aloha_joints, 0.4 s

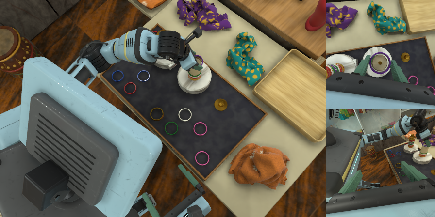R joints 77 33 0 139 -64 89 4, 304 -128 356, -3 92 -40, 100 2 -3, 110. L joints 101 30 -55 89 -124 90 31, 661 173 181, 47 -12 -87, -26 -96 -1, 57. Torso joints 384. Base. Camera 353 -151 1004, 11 29 -95, 80 -59 -9
[1.765, 0.524, -0.958, 1.548, -2.159, 1.577, 0.541, 0.52, 1.344, 0.584, 0.001, 2.430, -1.113, 1.548, 0.063, 1.00, 0.384, 0.000, 0.000, 0.000]

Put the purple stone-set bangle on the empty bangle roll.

[1.703, 0.537, -0.977, 1.558, -2.195, 1.516, 0.546, 0.43, 1.345, 0.584, 0.001, 2.430, -1.113, 1.548, 0.063, 1.00, 0.384, 0.000, 0.000, 0.000]
